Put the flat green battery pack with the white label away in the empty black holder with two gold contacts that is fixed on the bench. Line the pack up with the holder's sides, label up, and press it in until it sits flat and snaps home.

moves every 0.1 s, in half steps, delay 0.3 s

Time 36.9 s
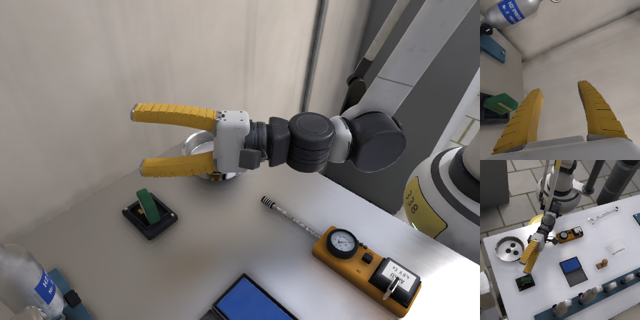C543 R464582346400499494500401515074e579500357

R506508501530478501500
R508510502530478501500
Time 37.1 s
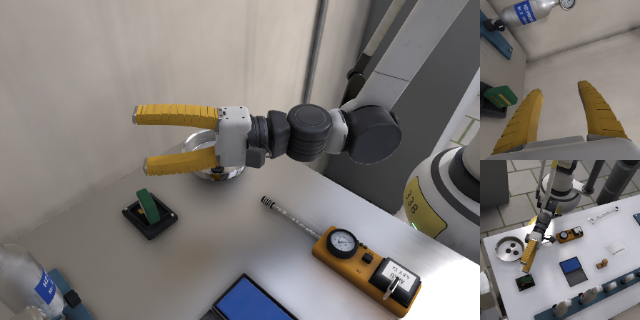C543 R465583346401500485499400504074e579500360

R505512503530478501500
R506514501530478501500
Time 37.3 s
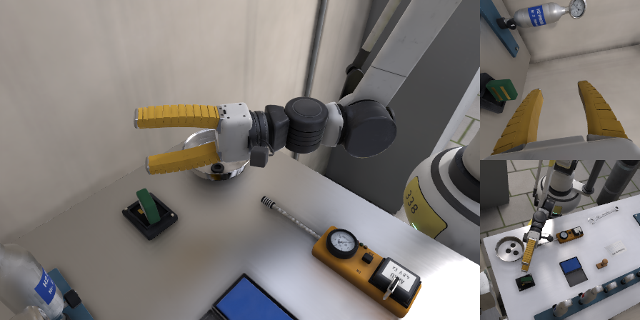C543 R466584346403502475500401489074e579500363

R506514501528478503500
R506514501530478501500
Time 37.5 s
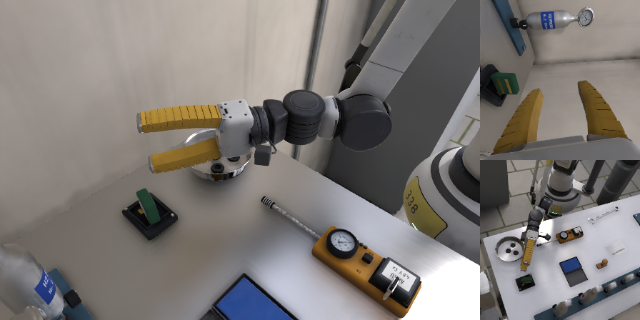C543 R466585346405504469502402481074e579500366

R504518500530480501500
R504520500532480500500
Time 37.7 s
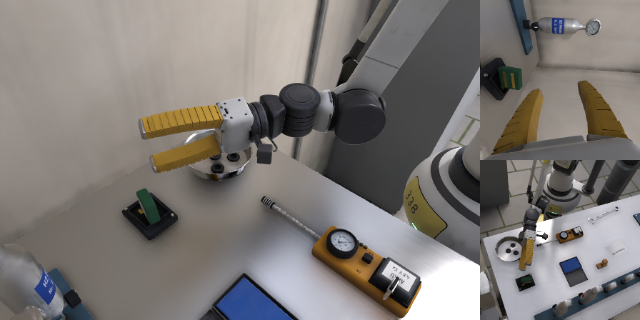C543 R467586347408507462505405470074e579500369

R504520500532480500500
R505520499532482498500
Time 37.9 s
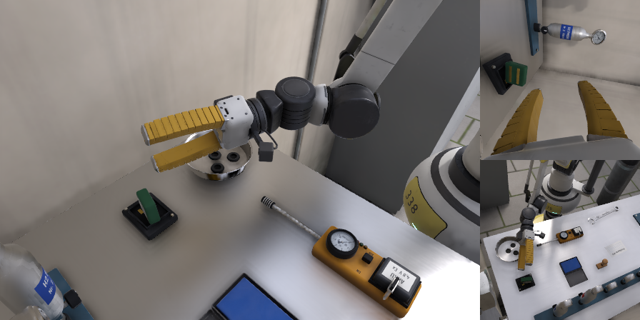C543 R468588347411511456509409460074e579500371

R505522499533482496500
R504522498533482496500
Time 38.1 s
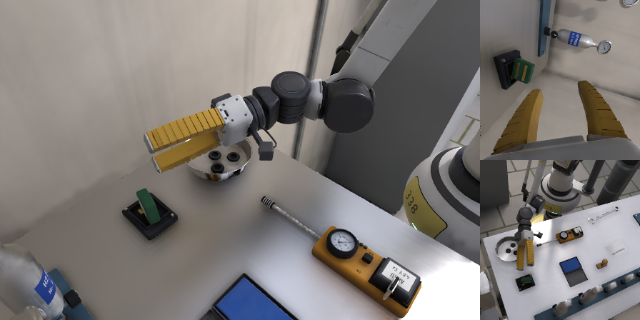C543 R468591347415518450513416447074e580499372

R504522500533484496500
R505522499534486494500
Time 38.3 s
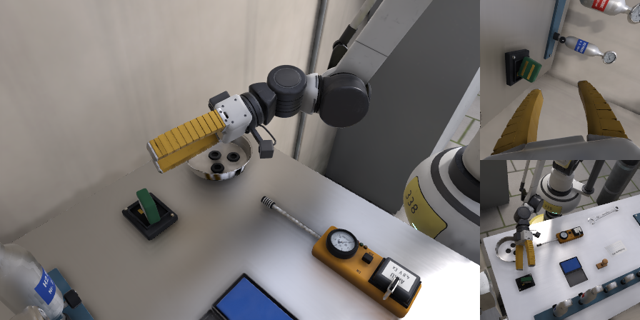C543 R469593346418523448515421440074e581498373

R505520499534486494500
R505518499534486494500
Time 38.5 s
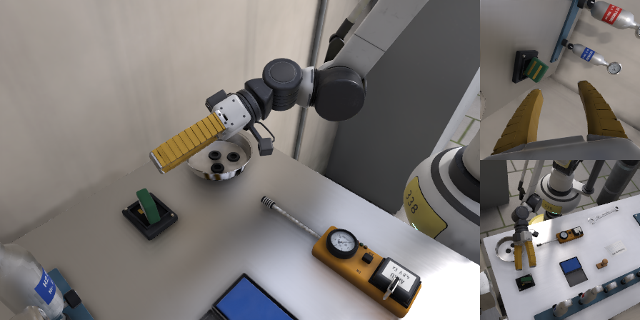C543 R469596346421531446518429432074e582498373

R507518500535486493500
R509516501535486493500
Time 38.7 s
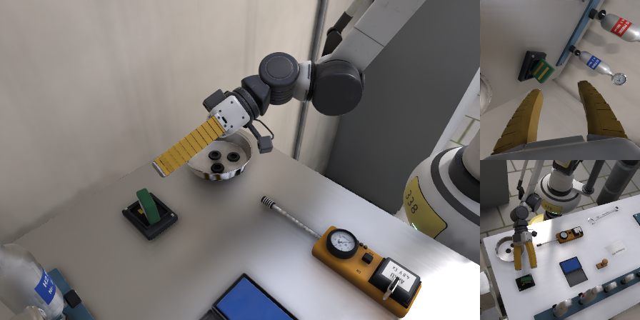C543 R470598346425539447521438425074e584496373

R508514502534488494500
R506512501532488493500
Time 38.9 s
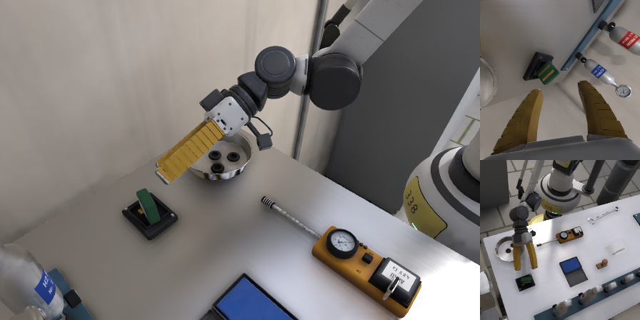C543 R471600346429548448524448418074e586495372

R506512501535488493500
R508514502535486493500
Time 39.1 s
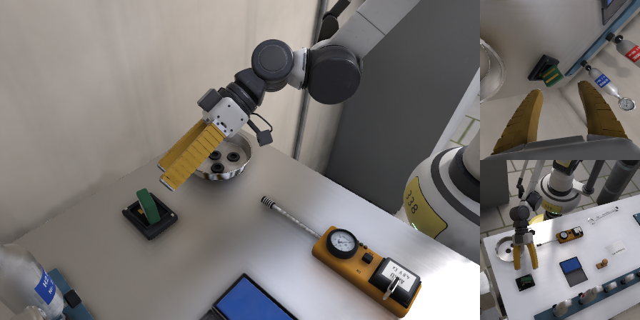C543 R471601347432556452527458413074e588493371

R506514501531486495500
R504514500526486495500
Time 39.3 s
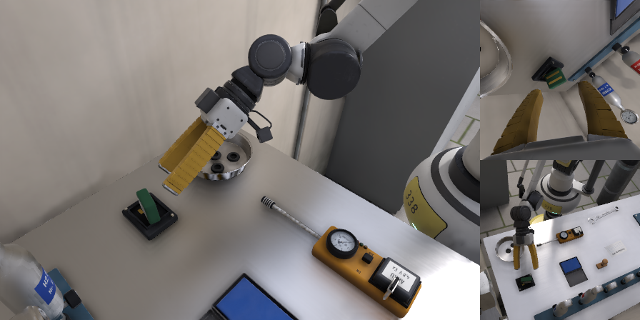C543 R472603347436564456531469410074e590492369

R502510501519490495500
R502508501514494496500
